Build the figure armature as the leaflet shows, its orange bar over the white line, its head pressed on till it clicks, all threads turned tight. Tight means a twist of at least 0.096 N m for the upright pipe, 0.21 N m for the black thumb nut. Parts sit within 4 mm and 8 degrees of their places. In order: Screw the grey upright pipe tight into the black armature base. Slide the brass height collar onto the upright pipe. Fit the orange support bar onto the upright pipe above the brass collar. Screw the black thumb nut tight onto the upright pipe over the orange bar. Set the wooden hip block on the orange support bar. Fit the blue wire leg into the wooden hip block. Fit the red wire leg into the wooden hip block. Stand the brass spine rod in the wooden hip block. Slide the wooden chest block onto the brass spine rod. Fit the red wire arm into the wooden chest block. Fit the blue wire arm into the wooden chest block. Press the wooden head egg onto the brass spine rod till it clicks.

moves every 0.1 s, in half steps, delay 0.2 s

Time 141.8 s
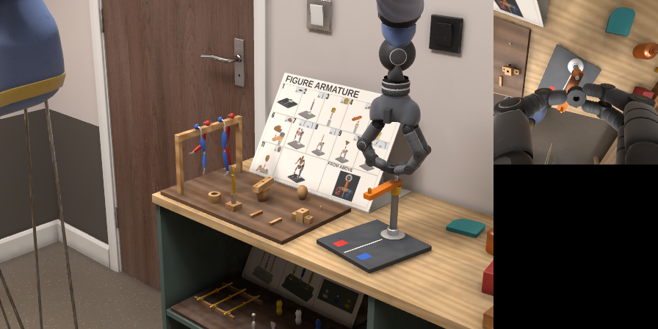C521 R578664662500600498586498449022t500476658i515520660m485521660e554523572

R497500500
R496500499
hold
hold
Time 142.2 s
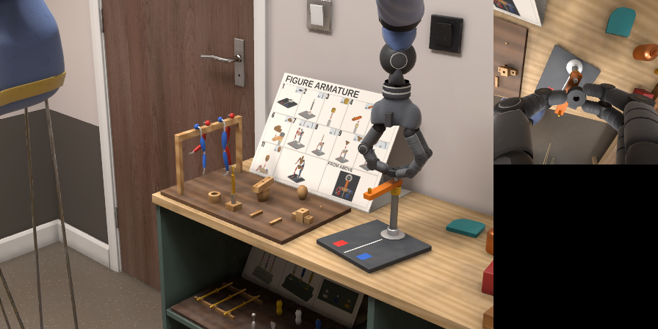C521 R579666662501600497586498449022t500476658i515520660m485521660e554524573

hold
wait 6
R504498513500498503500
R509500525
R509504525499498501500
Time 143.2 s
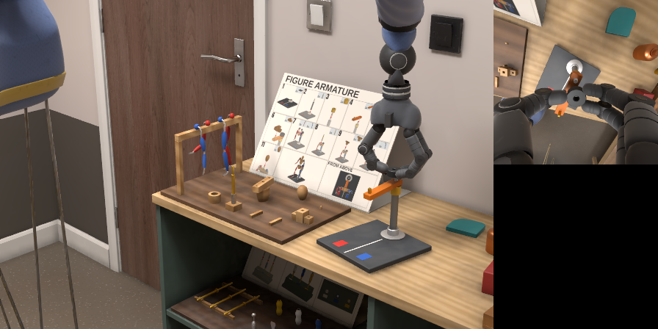C521 R579666662501600497586498449022t500476658i515520660m485521660e554524573

R505508515
R500510506
R499508499
R497506497
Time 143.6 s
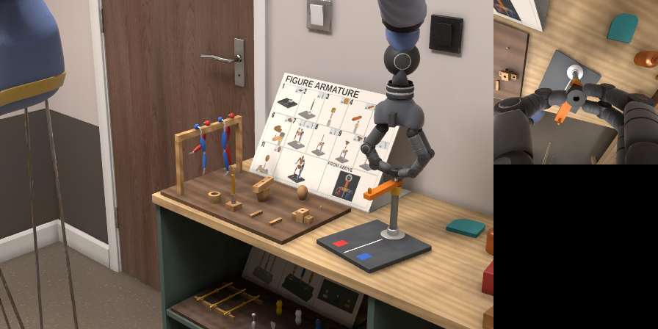C521 R581668667499600496587499451022t500476658i515520660m485521660e554526579

R497504500
hold
hold
hold
